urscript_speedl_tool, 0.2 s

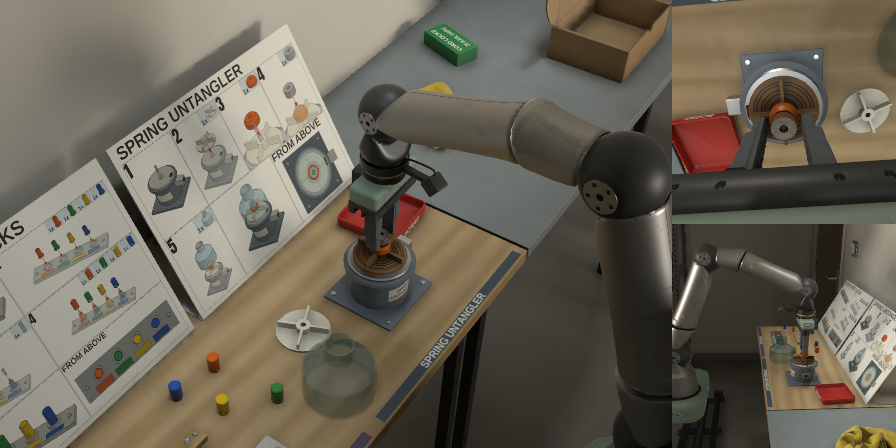R 68 1000 1066, 0 100 0, -57 0 -82, 34. Camera 1125, 0 68 74, 100 0 0

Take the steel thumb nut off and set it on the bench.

speedl(in_tool([0.000, 0.000, 0.000, 0.01, 0.00, 2.09]), a=5)
rq_move(176)
